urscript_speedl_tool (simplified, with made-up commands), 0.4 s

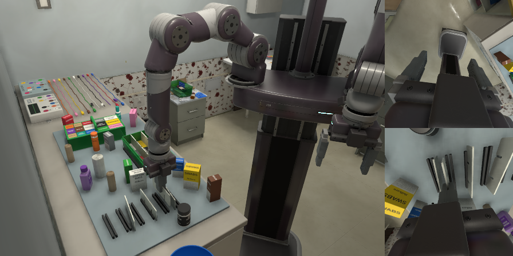R -93 640 703, 0 100 0, -83 0 -56, 2. L 381 419 554, 0 100 0, -96 0 29, 94. Base. Camera 718, 1 50 86, 100 -2 0

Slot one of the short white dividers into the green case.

right: speedl(in_tool([-0.117, -0.042, -0.145, 0.01, 0.01, 0.71]), a=5)
right: rq_move(248)
left: speedl(in_tool([0.000, -0.001, 0.000, 0.00, 0.00, 0.00]), a=5)
left: rq_move(0)
set_base([0.000, 0.000, 0.000])
